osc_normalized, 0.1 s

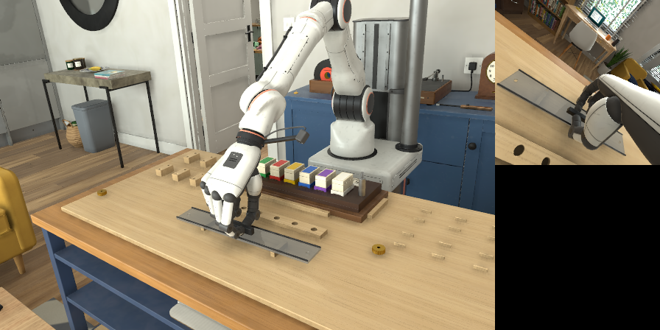R 757 68 867, 0 -1 -100, 100 -1 0, 0, tips 25 50 154, 29 77 156, 9 62 95, -14 57 85, -30 57 77. Base. Camera 1372 619 1358, -71 -60 -37, -62 78 -7

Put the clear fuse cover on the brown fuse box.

[0.000, 0.000, 0.000, 0.000, 0.000, 0.000, 1.00, 0.000, 0.000, 0.000, 0.000, 0.000, 0.000, 0.000, 0.000, -0.007, 0.000, 0.002, -0.007, 0.000, 0.000, 0.000, 0.000, 0.000, 0.000]
